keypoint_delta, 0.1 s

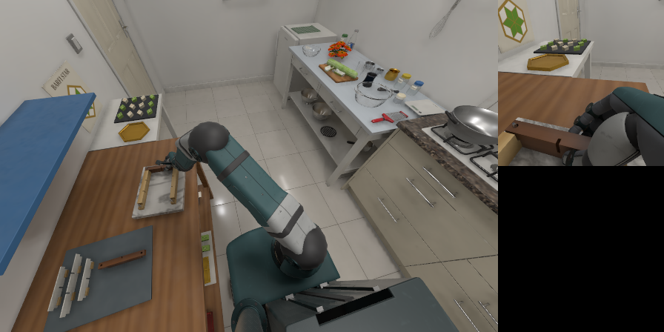R -433 706 504, -66 74 -12, -14 4 99, 16, tips 15 30 125, 24 61 125, 6 61 125. Base. Camera 753, 0 81 58, 100 0 0

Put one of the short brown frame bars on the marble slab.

R500502500502500496500500505t500498500i500502500m500502500 B500500500
